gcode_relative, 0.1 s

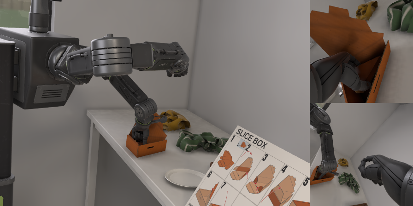R 400 -307 1216, 39 32 -87, 67 55 50, 0, tips 28 66 80, 24 92 102, 5 34 53, -8 32 49, -19 32 46. L 515 -57 884, 0 -10 -100, -49 -87 8, 31, tips 12 -10 105, 12 -70 106, 5 -38 53, -9 -36 47, -18 -35 42. Base. Camera -607 -1319 1469, 66 72 -23, 75 -66 10

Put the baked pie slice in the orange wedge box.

T2 G91 G1 X0.8 Y0.2 Z11.1 A0.0 B0.0 C0.0 S31.3
